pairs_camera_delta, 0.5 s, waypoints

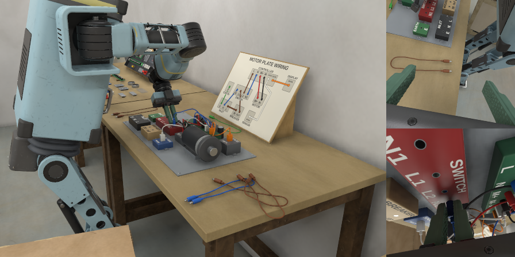R -79 -32 1401, 30 91 -28, 89 -16 42, 10. L -396 -329 1632, 32 89 -33, -88 16 -44, 99. Base. Camera 518, 0 -94 -35

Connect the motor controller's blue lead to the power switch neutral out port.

R: position x=+0 y=-1 z=+0 rotation rx=+0.6 ry=-0.2 rz=+0.4 grip=+15 | L: position x=+0 y=+0 z=+0 | base forward=+0 left=+0 turn_left=+0.0
